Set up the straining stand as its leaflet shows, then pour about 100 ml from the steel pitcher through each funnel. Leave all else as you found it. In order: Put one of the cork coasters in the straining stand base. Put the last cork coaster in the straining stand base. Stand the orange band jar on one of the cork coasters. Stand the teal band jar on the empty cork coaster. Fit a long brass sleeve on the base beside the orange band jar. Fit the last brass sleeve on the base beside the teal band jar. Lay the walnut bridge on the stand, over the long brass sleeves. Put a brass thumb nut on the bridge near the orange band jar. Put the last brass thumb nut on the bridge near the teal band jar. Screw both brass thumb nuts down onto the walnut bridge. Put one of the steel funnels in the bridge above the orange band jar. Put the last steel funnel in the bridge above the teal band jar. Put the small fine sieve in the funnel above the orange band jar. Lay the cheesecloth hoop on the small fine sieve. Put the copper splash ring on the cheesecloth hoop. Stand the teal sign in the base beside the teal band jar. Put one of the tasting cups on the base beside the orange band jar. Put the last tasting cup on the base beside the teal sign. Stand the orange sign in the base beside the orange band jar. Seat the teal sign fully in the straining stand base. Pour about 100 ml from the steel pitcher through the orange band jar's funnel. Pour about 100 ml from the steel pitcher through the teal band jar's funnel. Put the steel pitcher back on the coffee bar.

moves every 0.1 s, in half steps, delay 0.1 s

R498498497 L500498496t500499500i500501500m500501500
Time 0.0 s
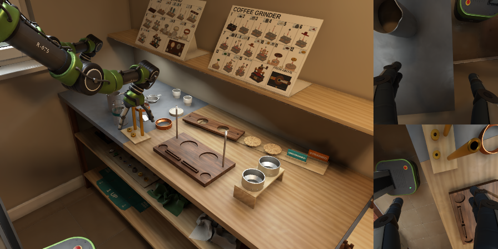C531 R440661523500600500586500552126t500425646i512574647m488574647e414583459 L355661625500600500414500448126t500575645i512426647m488426647e344588553

R497502492 L503494493500506500500t500491500i500509500m500509500
R495506489 L511490488502514499500t500488500i500512500m500512500
L514490489502514499500t500489500i500511500m500511500
L510494489502510499500t500489500i500511500m500511500
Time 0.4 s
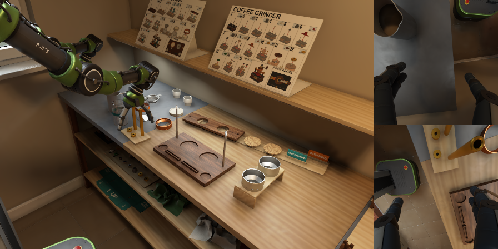C531 R440662522500600500586500552126t500425646i512574647m488574647e414583458 L357661624500600500412501453109t500564646i512438647m488438647e344589551

Lt500498500i500501500m500501500
Lt500496500i500503500m500503500
L499496498t500501500i500499500m500499500
Lt500496500i500503500m500503500
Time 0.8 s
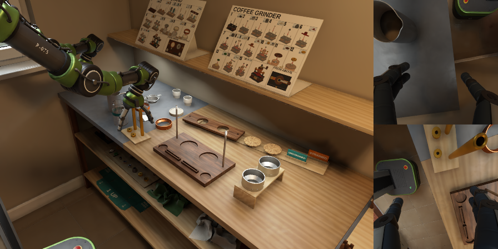C531 R440662522500600500586500552126t500425646i512574647m488574647e414583458 L357661623501600501411501455100t500559646i512442647m488442647e344589550

R498498497 Li500503500m500503500
Lt500498500i500501500m500501500
L498494494t500499500i500501500m500501500
Lt500498500i500501500m500501500
Lt500499500
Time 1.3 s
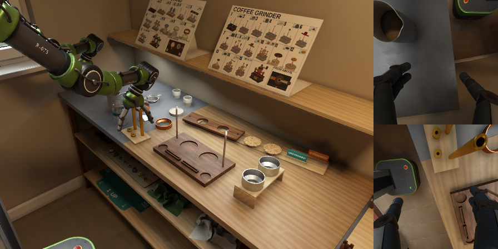C531 R439662522500600500586500552126t500425646i512574647m488574647e414584458 L357660623501600501411501455095t500556646i512444647m488444647e344590550

Lt500498500i500501500m500501500
Lt500501500i500501500m500501500
Lt500498500i500502500m500502500
R498498497502502499500 L501498497t500501500i500501500m500501500
R492502503505502497500 L508498502503506498500
R483510511507504493500 L519496504506512494500
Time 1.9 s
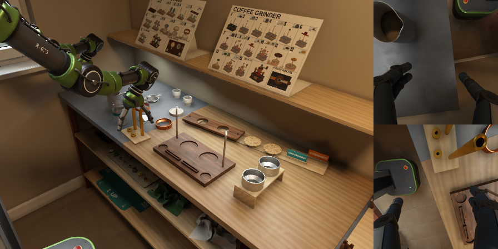C531 R439663522501600501586499551126t500425646i512574647m488574647e413584457 L358660623501600501410501456093t500555646i512446647m488446647e344590550

R460520516510504486500 L542494506507526488500
R433528517512504482500 L565490505508540483500
R396534505514502481500 L589486497509556477500
R370532491514502481500 L604480488509566477500
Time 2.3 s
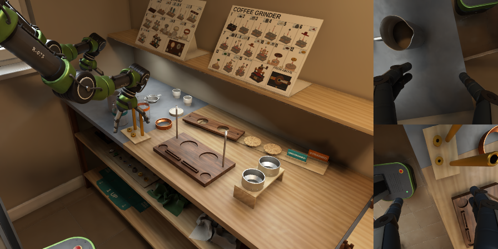C531 R429667526510599507586488549126t500425646i512574647m488574647e405590453 L368659625510599504404511476093t500556646i512446647m488446647e346591547

R353526469511500484500 L609474477509572477500
R351518451509500485500 L611468469509574480500
R357510430507500488500 L605466460508576483500
R363502417505498490500 L603464453507576486500
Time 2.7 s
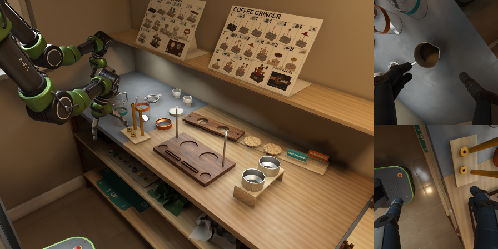C531 R407671520519597512585478548126t500425646i512574647m488574647e393599441 L385655621522597502403522514093t500556646i512446647m488446647e348593542

R373492403505498492500 L596464445508576487500
R383484392503498493500 L591462439509576492500
R396478384501498494500 L584460434510578493500
R407472379501498494500 L577458431511578495500
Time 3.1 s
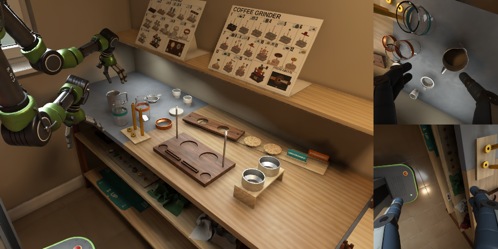C531 R384669501524596515583471548126t500425646i512574647m488574647e383607415 L404648611528596494425525562093t500556646i512446647m488446647e351597533

R424468387 L570458428512578497500
R440468400501498497500 L565456427516576499500
R459474426 L559454426517576501500
R475482450 L555454426518574502500
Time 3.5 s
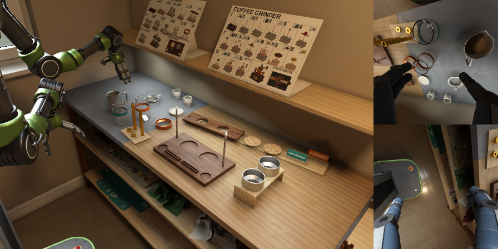C531 R372664483527595516582469549126t500425646i512574647m488574647e384607398 L416641599524597490462519590093t500556646i512446647m488446647e352599526

R489490472500500500500 L548452426521574503500
L543452427522574505500
L539450427525574505500
L537446428528572506500
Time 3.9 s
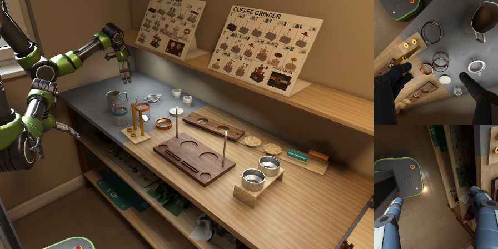C531 R371662480527595516582469549126t500425646i512574647m488574647e384607395 L423634588518598493500507600093t500556646i512446647m488446647e351601520

L531448434529566505500
L527450442529558505500
L518460455522546505500
L513470468516532502500
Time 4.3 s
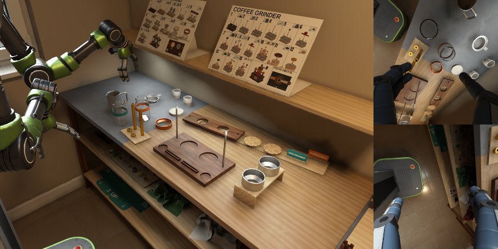C531 R371662480527595516582469549126t500425646i512574647m488574647e384607395 L429625577513599504538491592093t500556646i512446647m488446647e349603514

L505484482508518502500
hold
hold
hold
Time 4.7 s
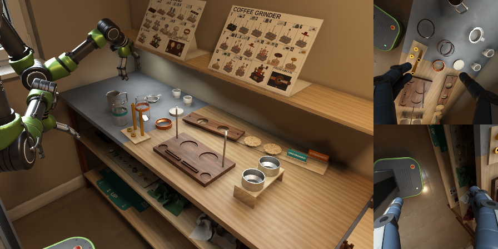C531 R371662480527595516582469549126t500425646i512574647m488574647e384607395 L430622575513599508548487587093t500556646i512446647m488446647e348604512

hold
hold
R496498498
R495498496 L499500498
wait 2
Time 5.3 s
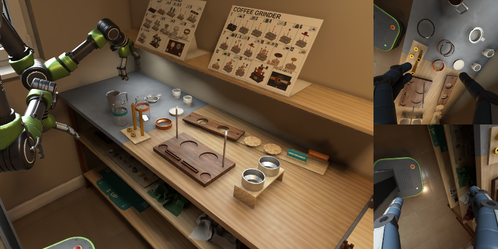C531 R371662480527595516582469549126t500425646i512574647m488574647e385607394 L430622575513599508548487587093t500556646i512446647m488446647e348604512

hold
hold
B502497501
B504491502
B508483504
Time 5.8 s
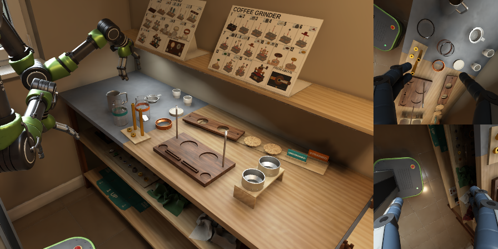C531 R371662479527595516581469549126t500425646i512574647m488574647e386607394 L430622575513599508547487587093t500556646i512446647m488446647e349604511

B512476506
L505498492 B515469508
B518462509
B521456511
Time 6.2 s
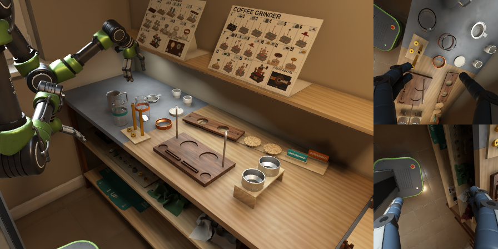C531 R383662472526595517580469551126t500425646i512574647m488574647e399607387 L440622569513599508546487588093t500556646i512446647m488446647e359604504

B524451512
B526447513
B528443514
B530440516
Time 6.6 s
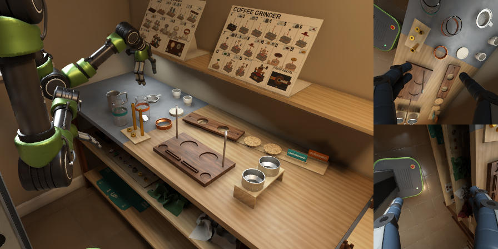C531 R402662461526595518578469554126t500425646i512574647m488574647e422607376 L455622559512599509542487590093t500556646i512446647m488446647e378604491

B531437516
B532436516
B532435516
B532435516
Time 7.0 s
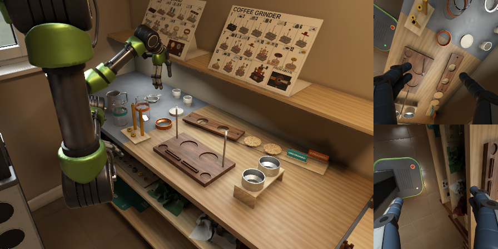C531 R427662448525595519576469557126t500425646i512574647m488574647e450607365 L476623549512599509538487592093t500556646i512446647m488446647e401604477

B532435516
B531437516
B530440515
B528443514
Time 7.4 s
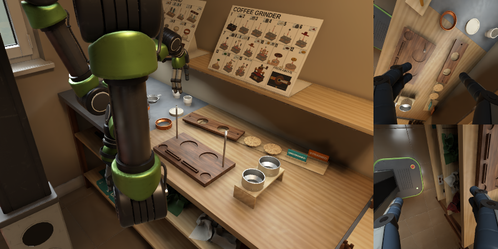C531 R452662436524595520573469561126t500425646i512574647m488574647e479607354 L496622539511599510534487593093t500556646i512446647m488446647e424604464

B526447513
B523452513
B521458511
B518463509
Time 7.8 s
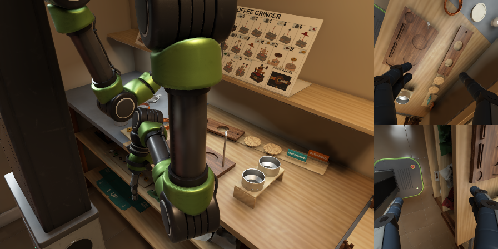C531 R472662427523595521571469564126t500425646i512574647m488574647e502607347 L512622532511599510530487594093t500556646i512446647m488446647e443604455

B515470507
B511476506
B508484504
B504491503
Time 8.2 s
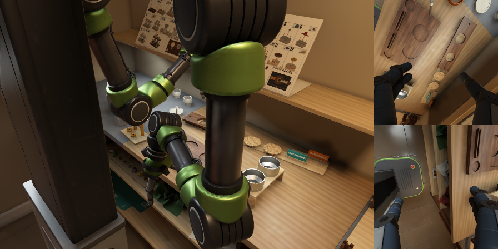C531 R483662423522595521570469565126t500425646i512574647m488574647e514607343 L521622529510599511528487595093t500556646i512446647m488446647e453604450

hold
hold
hold
hold
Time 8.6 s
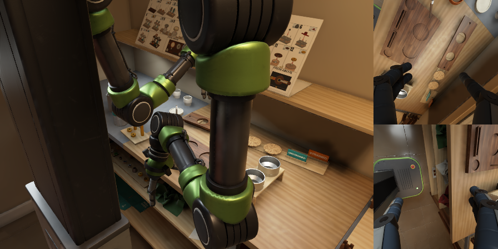C531 R482662424523595521569469565126t500425646i512574647m488574647e514607343 L520622529511599510528487595093t500556646i512446647m488446647e453604450

hold
hold
hold
hold
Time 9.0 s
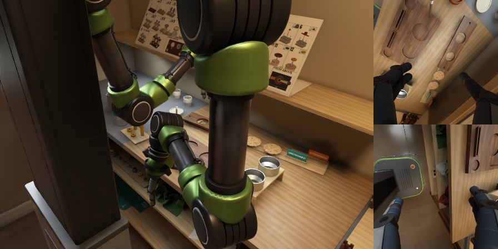C531 R483662424522595521569469565126t500425646i512574647m488574647e514607343 L520623529511599510528487595093t500556646i512446647m488446647e453604450

hold
hold
R499504498 L499504498
R499514498e500514500 L501512497e501514502
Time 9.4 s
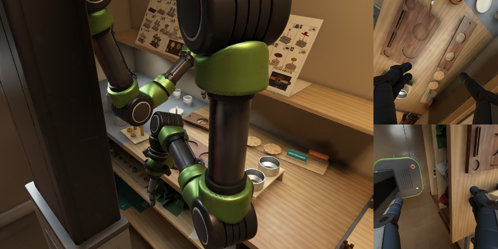C531 R482662424523595521569469565126t500425646i512574647m488574647e514607343 L520622529511599510528487595093t500556646i512446647m488446647e453604450

R501526497e500528500 L501524497e501526502
R501538497e500542500 L499536498e501542502
R499548498e500548500 L499548498e500548500
R499560498e500552500 L499558498e499552498
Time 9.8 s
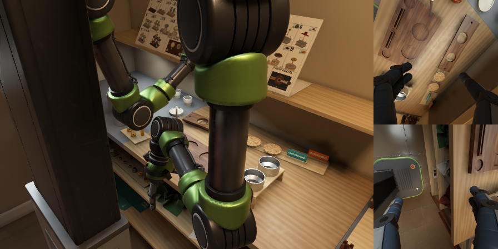C531 R483668423522595521569469565126t500425646i512574647m488574647e514613343 L520629529511599510528487595093t500556646i512446647m488446647e453610450

R499564498e500552500 L499562498e498554497
R499558498e500552500 L499558498e499552498
R499552498e500552500 L499552498e500552500
R499550498e500552500 L498550497e500552500
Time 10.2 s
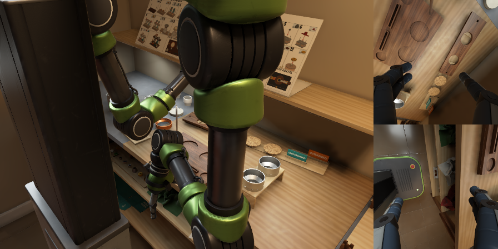C531 R483679424523595521569469565126t500425646i512574647m488574647e514622343 L520639529511599510528487595093t500556646i512446647m488446647e453619450

R499548498e500552500 L498548497e501552502
R499550498e500552500 L499550498e500552500
R499552498e500552500 L499550498e501552502
R499550498e500552500 L499550498e501552502
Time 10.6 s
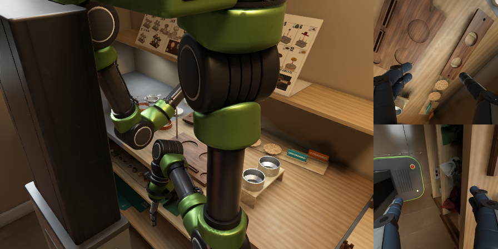C531 R482687424523595521569469565126t500425646i512574647m488574647e514629343 L520647529511599510528487595093t500556646i512446647m488446647e453626450

R499550498e500552500 L501550497e501552502
R499550498e500552500 L501550497e501552502
R499552498e500552500 L501550497e500552500
R499552498e500552500 L499550498e500552500
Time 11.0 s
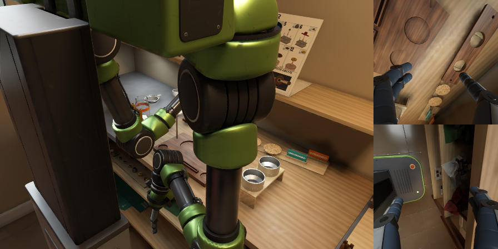C531 R482697424523595521569469565126t500425646i512574647m488574647e514640343 L520658529511599510528487595093t500556646i512446647m488446647e453637450

R500550500e500552500 L499548498e501552502
R500550500e500552500 L499548498e501552502
R501550497e500552500 L499548498e501552502
R501552497e500552500 L499550498e500552500
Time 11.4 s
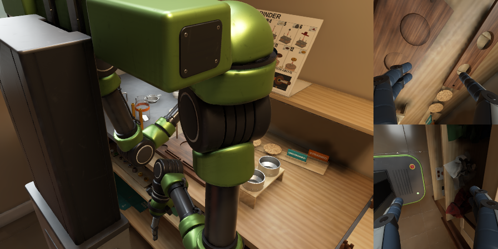C531 R482705424522595521569469565126t500425646i512574647m488574647e514647343 L520665529511599510528487595093t500556646i512446647m488446647e453644450

R501550497e500552500 L499550498e500552500
R499546498e500552500 L499546498e501552502
R499538498e498552501 L499538498e505550504
R499528498e498540501 L499526498e505538504
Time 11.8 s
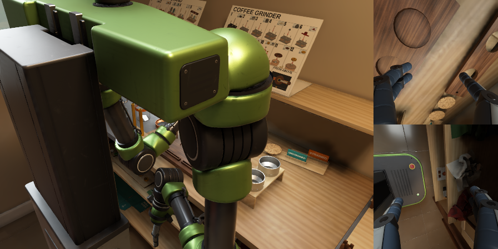C531 R483714424522595521569469565126t500425646i512574647m488574647e514658343 L520675529511599510528487595093t500556646i512446647m488446647e453655450

hold
hold
hold
L512502497500504500500
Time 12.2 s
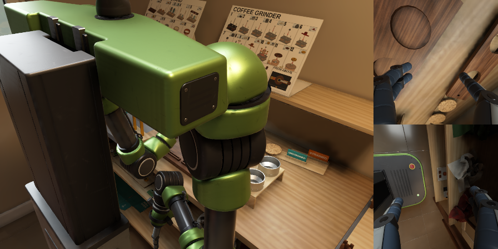C531 R483716424522595521569469565126t500425646i512574647m488574647e514661343 L520676529511599510528487595093t500556646i512446647m488446647e453658450

L528504499500508500500
L558508501503514501500
L583512503504522502500
L615516502504530502500
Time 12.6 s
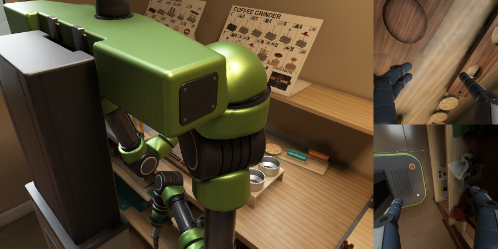C531 R483716424523595521569469565126t500425646i512574647m488574647e514661343 L526677529511599510533487593093t500556646i512446647m488446647e455657451

L638518504506536501500
L651520502506540501500
L651520502508540502500
L639516501507536500500
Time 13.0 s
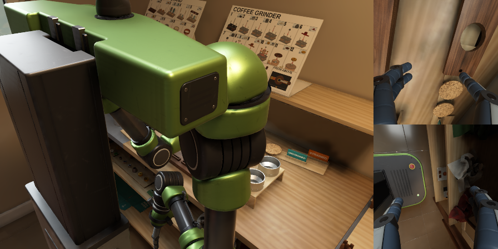C531 R483716424523595521569469565126t500425646i512574647m488574647e514661343 L553681531511599511555485582093t500556646i512446647m488446647e471650459

L618512498506530501500
L585508499504522500500
L557506499504516500500
L528504499
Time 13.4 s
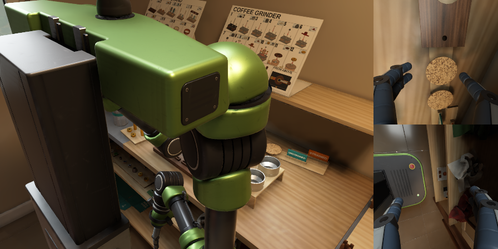C531 R483716423522595521569469565126t500425646i512574647m488574647e514661343 L571684531512599512567483572093t500556646i512446647m488446647e481643463

L512500500
hold
L499498498499500498500
hold
hold
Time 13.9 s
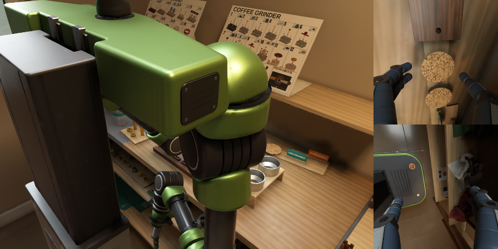C531 R483716423522595521569469565126t500425646i512574647m488574647e514661343 L572684531513598512568483571093t500556646i512446647m488446647e482642464

L502504503498500504500
L507510507493500507500
L511522514487500513500
L513530516483500518500
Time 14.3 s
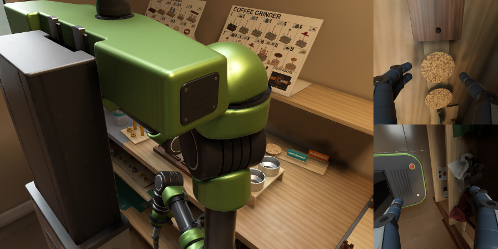C531 R483716423523595521569469565126t500425646i512574647m488574647e514661343 L573685532510599510569486571093t500556646i512446647m488446647e485639466

L509530511485500517500
L505524504489500512500
L499514498493500507500
hold
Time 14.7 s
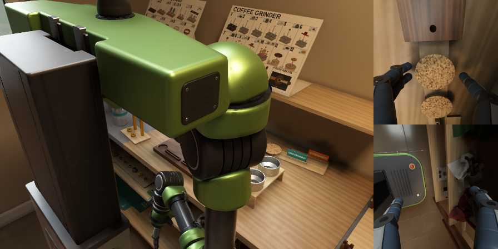C531 R483716424522595521569469565126t500425646i512574647m488574647e514661343 L574690534501600501569498572093t500556646i512446647m488446647e490633470

L499498498
hold
hold
Rt500504500i500496500m500496500 Lt500497500i500504500m500504500
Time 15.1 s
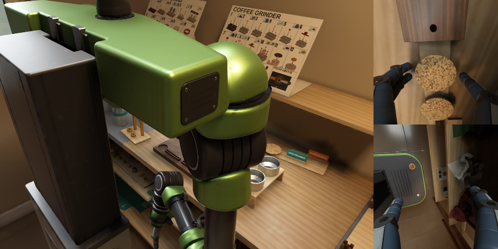C531 R483716423522595521569469565126t500425646i512574647m488574647e514661343 L574691534500600500569500572093t500556646i512446647m488446647e491631471

Rt500512500i500488500m500488500 Lt500489500i500511500m500511500
Li500511500m500511500
Rt500511499i500490499m500490499 Lt500500499i500501500m500501500
Rt500505500i500499500m500499500 Lt500497500i500503500m500503500
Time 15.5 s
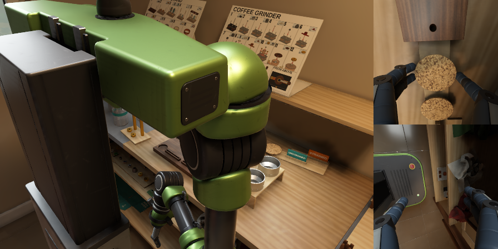C531 R483716423522595521569469565109t500436646i512562647m488562647e514661343 L574691534500600500569500572076t500548646i512454647m488454647e491631471

Rt500504500i500497500m500497500 Lt500496500
Rt500503500i500497500m500497500 Lt500495500
Rt500504500i500496500m500496500 Lt500496500i500504500m500504500
Ri500496500m500496500 Lt500496500
Rt500503500
Rt500501500 Li500504500
Rt500503500i500498500m500498500
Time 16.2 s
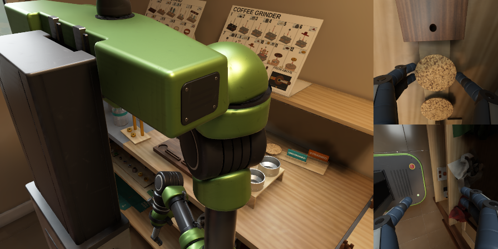C531 R483716423522595521569469565093t500445646i512555647m488555647e514661343 L574691534500600500569500572075t500547646i512454647m488455647e491631471

Rt500499500i500499500m500499500 L499498498502500499500
R509494499503506501500t500499500 L498494497504500495500
R520484494504516500500 L493488490507498488500
R536468482509532496500 L485470474505494482500
R547452465515548490500 L473454451502490477500
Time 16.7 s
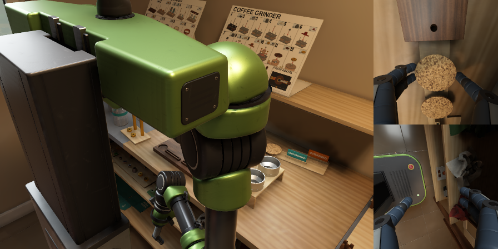C531 R486714423525595522574467558093t500444646i512555647m488555647e515661340 L574689532505600503568494573075t500547646i512454647m488455647e488636468

R549440447521560481500 L467438424496488483500
R546432432524568475500 L463438402494488494500
R542428425523570469500 L476456396495490510500
R545428426520572465500 L487484403496492524500
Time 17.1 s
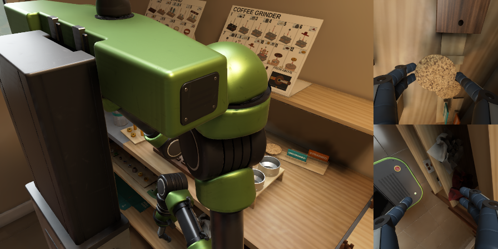C531 R495703412545587520585451522093t500444646i512555647m488555647e522658328 L568679518511599502563492577075t500547646i512454647m488455647e480645459

R553428435519572464500 L500500426496494524500
R565430446518574465500 L503504450498494516500
R578430459516574466500 L500500474
R593430471516574466500 L497500488499498503500
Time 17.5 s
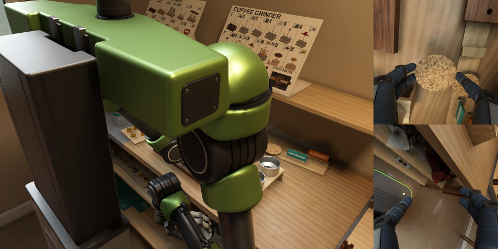C531 R507690402567574504573435480093t500444646i512555647m488555647e528656326 L569680507501600500560499580075t500547646i512454647m488455647e483645455

R611430488517574468500
R628432503519572471500
R638436518521568477500
R644440528522562483500
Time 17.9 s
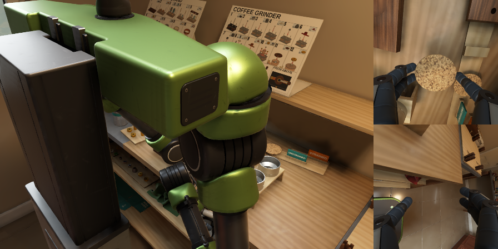C531 R528678401575563480545429446093t500444646i512555647m488555647e520657325 L568680507500600500560500580075t500547646i512454647m488455647e483645455

R645446537524554489500
R648450545527548494500
R650454551533544500500
R650456555538540504500 L499498498
